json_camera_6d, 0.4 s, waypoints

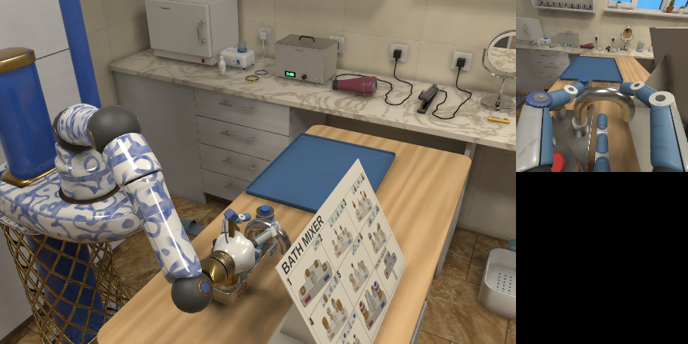R 4 127 1040, 48 -34 81, 76 62 -19, 61, tips 0 -38 147, 33 19 147, -33 20 147. Base. Camera 810, -2 -86 -52
{"arm": {"position": [0.004, 0.127, 1.040], "rotation": [0.433, -0.711, -0.554, 0.764, 0.615, -0.193], "gripper": 0.061, "thumb": [0.000, -0.038, 0.147], "index": [0.033, 0.019, 0.147], "middle": [-0.033, 0.020, 0.147]}, "base": [0.000, 0.000, 0.000]}

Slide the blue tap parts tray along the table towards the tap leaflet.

{"arm": {"position": [-0.013, 0.104, 0.991], "rotation": [0.432, -0.711, -0.555, 0.764, 0.615, -0.193], "gripper": 0.060, "thumb": [0.000, -0.039, 0.146], "index": [0.034, 0.019, 0.147], "middle": [-0.033, 0.019, 0.147]}, "base": [0.000, 0.000, 0.000]}
